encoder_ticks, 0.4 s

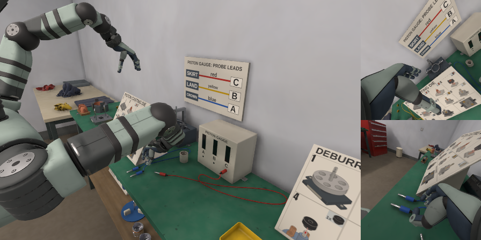R joints 105 9 32 72 -17 -45 -46, 489 17 54, -49 16 -86, 32 95 -1, 12, tips 15 22 90, 14 57 91, 5 36 63, -9 34 56. L joints 155 14 52 70 70 -36 -37, 543 149 450, 0 0 -100, -100 0 0, 81, tips 13 10 103, 18 -89 104, 3 -89 105, -11 -90 102. Torso joints 740. Base. Camera 42 -616 570, 68 63 -38, 68 -74 0
3242,2154,2411,2872,1850,1532,1527,12,15,22,90,14,57,91,5,36,63,-9,34,56,3814,2204,2634,2839,2848,1637,1625,81,13,10,103,18,-89,104,3,-89,105,-11,-90,102,740,0,0,2048

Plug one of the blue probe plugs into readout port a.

3202,2100,2381,2803,1824,1475,1452,12,15,22,90,14,57,91,5,36,63,-9,34,56,3814,2204,2634,2840,2848,1637,1625,81,13,10,103,18,-89,104,3,-89,105,-11,-90,102,741,0,0,2048
